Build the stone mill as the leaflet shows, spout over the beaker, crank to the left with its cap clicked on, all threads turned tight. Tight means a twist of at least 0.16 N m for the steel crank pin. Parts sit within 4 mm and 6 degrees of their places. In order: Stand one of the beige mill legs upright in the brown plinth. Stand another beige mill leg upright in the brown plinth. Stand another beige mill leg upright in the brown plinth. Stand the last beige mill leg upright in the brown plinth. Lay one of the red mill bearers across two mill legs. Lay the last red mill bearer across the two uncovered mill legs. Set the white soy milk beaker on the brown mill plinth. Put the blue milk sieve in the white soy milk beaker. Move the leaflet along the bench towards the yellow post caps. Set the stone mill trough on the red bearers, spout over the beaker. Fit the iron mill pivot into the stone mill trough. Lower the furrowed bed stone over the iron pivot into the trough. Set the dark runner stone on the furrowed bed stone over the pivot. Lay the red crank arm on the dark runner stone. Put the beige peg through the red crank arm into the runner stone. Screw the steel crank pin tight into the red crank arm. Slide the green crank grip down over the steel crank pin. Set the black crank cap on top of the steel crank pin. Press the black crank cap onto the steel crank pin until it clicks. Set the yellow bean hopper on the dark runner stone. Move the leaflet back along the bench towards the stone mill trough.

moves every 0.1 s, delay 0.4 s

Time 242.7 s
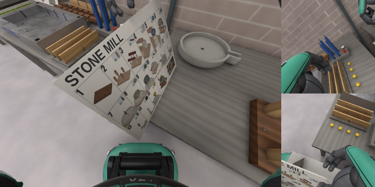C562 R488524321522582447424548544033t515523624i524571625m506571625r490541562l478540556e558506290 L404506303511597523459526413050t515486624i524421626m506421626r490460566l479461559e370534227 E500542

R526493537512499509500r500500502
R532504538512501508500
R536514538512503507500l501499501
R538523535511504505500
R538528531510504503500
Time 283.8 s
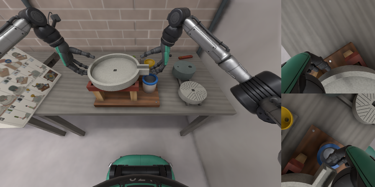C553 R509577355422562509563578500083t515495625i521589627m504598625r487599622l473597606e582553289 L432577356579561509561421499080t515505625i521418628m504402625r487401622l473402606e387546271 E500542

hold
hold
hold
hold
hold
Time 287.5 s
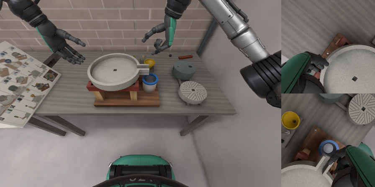C553 R509555355423563509563578500035t515513625i515583626m506544575r490540567l478539560e580540293 L434557349582556485550419471088t515505625i521402626m504402625r487401622l473402606e387541272 E500542

Rt500502500i499497500m500500499r500500499l501500500
Rt501509498i501490498r500500499l500500499
Rt499493502i499507502m500500502r500500501l500500501
Rr500500501 B502500502
Ri499506501 B507500508
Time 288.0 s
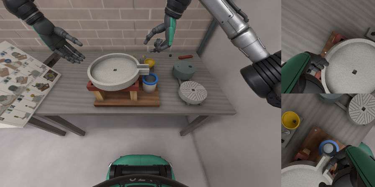C553 R509555355423563509563578500018t515524624i516570625m506544574r490540566l478539559e580540293 L435555347581555478544419462088t515505625i521402626m504402625r487401622l473402606e386541271 E500542

B514501518
B522502527
B528503534
B533503540
B535503543
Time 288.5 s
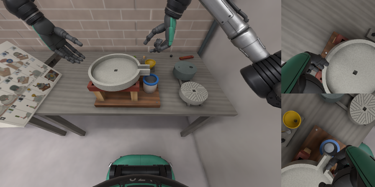C553 R508555355423563509563578500018t515524625i515570625m506544574r490540566l479539559e580541292 L435555347581555478545419462088t515505625i521402626m504402625r487401622l473402606e386541272 E500542

L500499499 B535503544
B533503541
B530503538
B525503531
B519502523
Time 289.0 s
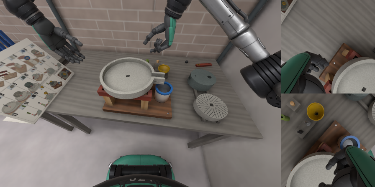C554 R508555355423563509563578500019t515523625i515570625m506544574r490540566l479539559e581540290 L435555347581555478544419462088t515505625i521402626m504402625r487401622l473402606e387541271 E500542

B511501513
hold
hold
hold
hold
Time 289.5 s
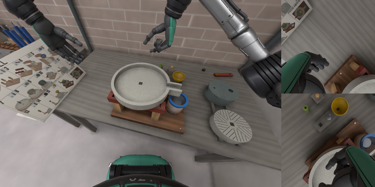C554 R509555355423563508563578500019t515523625i515570625m506544574r490540566l479539559e581540291 L435555347581554478544419462088t515505625i521402626m504402625r487401622l473402606e387541270 E500542

hold
R501502507503494499500 L499498498502506499500
R503504512506488498500 L499494494505512497500
R503505515507484497500 L499492491507516497500
R503506515508483497500 L500493491507516497500
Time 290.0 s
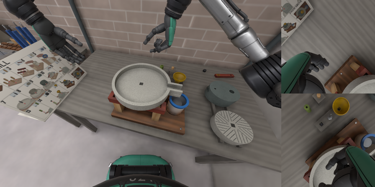C553 R508555355423563509563578500019t515523625i515570625m506544574r490540566l479539559e580540293 L435555347581555478544419462088t515505625i521402626m504402625r487401622l473402606e386541271 E500542

R503507515509482497500 L500494491507516497500
R505508515509482497500 L500494491507516496500
R505507514509483497500 L500493490508516496500
R505507514509483497500 L499493490508515497500
R504508514509483497500 L498494490508515497500
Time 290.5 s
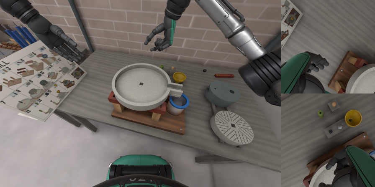C553 R510558361424565497563574523019t515523625i515570625m506544574r490540566l479539559e578540294 L434552343577554466531421446088t515505625i521402626m504402625r487401622l473402606e386541270 E500542

R504508514508482497500 L498495491508515497500
R504508514508482496500 L498496491508515497500
R505508513509483496500 L497495491509515497500
R505509513509483497500 L497496491509515497500
R505510512509482497500 L497496492509515497500
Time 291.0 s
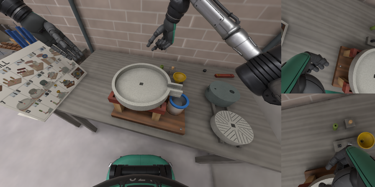C553 R512561367430570485556567549019t515523625i515570625m506544574r490540566l479539559e577539294 L433550339570555455512428432088t515505625i521402626m504402625r487401622l473402606e384542268 E500542

R505510512509482497500 L497497492509515497500
R505510512509483497500 L497498492510514497500
R505510512509483497500 L497498492510514497500
R505510511509483496500 L496498493510514497500
R506511510509482496500 L495498493510514497500
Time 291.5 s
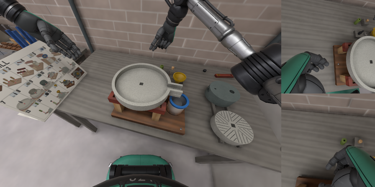C553 R515567374442577474538554575019t515523625i515570625m506544574r490540566l479539559e574539295 L431548334559559445486441421088t515505625i521402626m504402625r487401622l473402606e383543266 E500542

R506512509508482497500e498500501 L495499493511514497500e496499493
R506512508508483497500e499500500 L495500493511514497500
R506511508509483497500 L496500493511513497500
R506511507509482497500 L496500493510513498500
R507513506509482497500 L495501493511513498500
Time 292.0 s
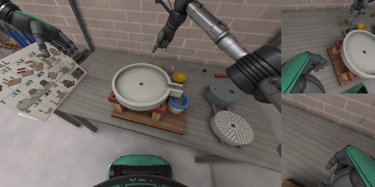C554 R518572379454583470517542589019t515523625i515570625m506544574r490540566l479539559e571540296 L429547330550566443465455418088t515505625i521402626m504402625r487401622l473402606e382544264 E500542

R507514504509482497500 L495501494511513498500
R507514503508483497500 L495501494511513497500
R507513501508483497500 L495501494512513497500
R507514500509483497500 L495502494512513498500
R508514499509482497500 L495503494512513498500
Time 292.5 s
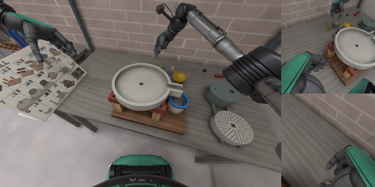C554 R522579383469590470486527595019t515523625i515570625m506544574r490540566l479539559e570541296 L426548327539575447443475422088t515505625i521402626m504402625r487401622l473402606e380544261 E500542

R508513497508482497500 L495502495512512498500
R508514496508482496500 L495503496512512498500
R507514495509482496500 L494503496512512498500
R506513493509482497500 L495504496512512498500
R507513492508483497500 L495503496513511498500
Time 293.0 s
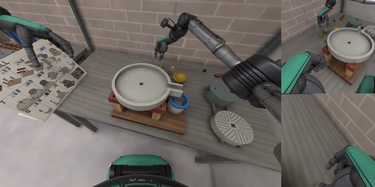C554 R526586384481595475461516591019t515523625i515570625m506544574r490540566l479539559e572545295 L424549324532583455427491432088t515505625i521402626m504402625r487401622l473402606e378545258 E500542

R507512491508483497500 L496504496513512498500
R507512490508482497500 L495504495513512498500
R506511489508483497500e513507493 L495505496513512498500
R506510490507484497500e512506493 L495505497513511499500
R505508491506487498500e510505494 L496506497513511499500
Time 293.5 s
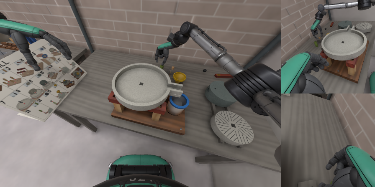C554 R530593381493599485435507576019t515523625i515570625m506544574r490540566l479539559e576550292 L421551323527591468415507448088t515505625i521402626m504402625r487401622l473402606e377546254 E500542

R503508492504490499500 L496506497513511499500
R501503496503494499500 L495507497513511498500
R501501498 L495508497513510498500
L496508498512508499500
L497506498509507499500
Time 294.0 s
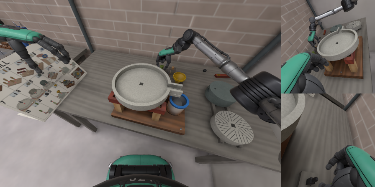C553 R533599377501600498416502554019t515523625i515570625m506544574r490540566l479539559e582554289 L418555322525596486406520472088t515505625i521402626m504402625r487401622l473402606e375547250 E500542

L499503499505504500500
L500501500502502500500
L500500500
hold
hold
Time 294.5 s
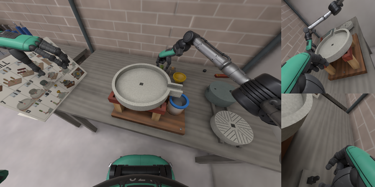C553 R534600376502600500414502551019t515523625i515570625m506544574r490540566l479539559e583555288 L416558322526597501404526490088t515505625i521402626m504402625r487401622l473402606e374547245 E500542

hold
R500500500500495500500
R500500500500489500500
R500499500500487500500
R500499500500487500500
R500499500500489500500
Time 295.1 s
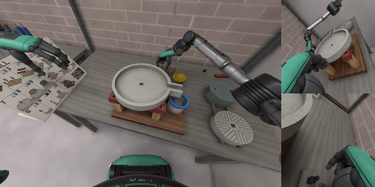C553 R533600376502600500414502551019t515523625i515570625m506544574r490540566l479539559e583555288 L416559322526596502404526492088t515505625i521402626m504402625r487401622l473402606e374547245 E500542

R500499499500491500500
R501499499500495500500
hold
R500500500
hold
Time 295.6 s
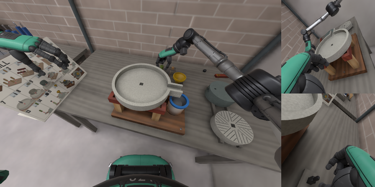C553 R533600376502600500405502533019t515523625i515570625m506544574r490540566l479539559e578553291 L416559322526597502404526492088t515505625i521402626m504402625r487401622l473402606e374547245 E500542

hold
R500513500500498499500
R501526500500497499500
R500535500
R500533501500499500500
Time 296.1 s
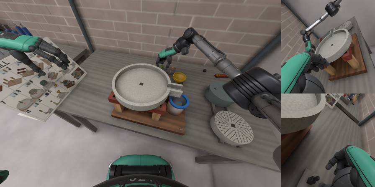C553 R533600376501600500404501528019t515523625i515570625m506544574r490540566l479539559e576553292 L416559322526597502404526492088t515505625i521402626m504402625r487401622l473402606e374547245 E500542

R500529500
R500521500
R500511500
hold
hold
